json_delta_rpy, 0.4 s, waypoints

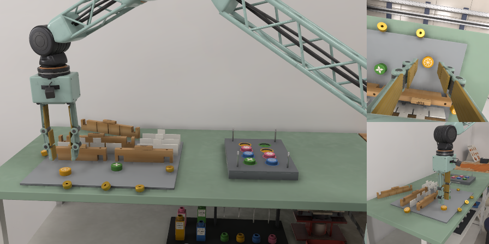R 955 310 83, -1 -2 -100, 80 60 -2, 54. Base. Camera -81 958 530, 62 -73 -29, -76 -65 0

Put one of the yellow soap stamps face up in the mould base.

{"arm": {"position": {"x": 0.4, "y": -0.9, "z": -42.8}, "rotation": {"roll": 0.9, "pitch": -1.2, "yaw": -0.5}}}
